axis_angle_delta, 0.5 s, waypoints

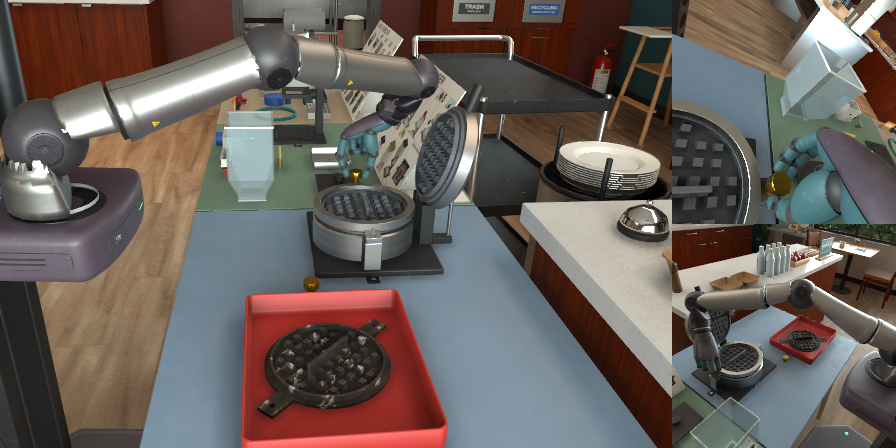R 539 362 111, 0 0 -100, -91 41 0, 23, tips 15 30 125, 24 69 125, 6 68 126, -10 40 66, -21 39 60. Base. Camera 468 -865 581, 2 90 -44, 100 -1 2

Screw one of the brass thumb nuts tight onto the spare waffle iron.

position: -0.2 -0.1 0.0; rotation: 0.00 0.00 -1.00 64.1; gripper: 0.5; thumb: 0.2 2.0 -0.7; index: -0.1 -1.1 -0.2; middle: -0.1 -1.1 -0.4; ring: 0.0 0.0 -0.5; little: 0.1 0.1 -0.5
base: 0.0 0.0 0.0
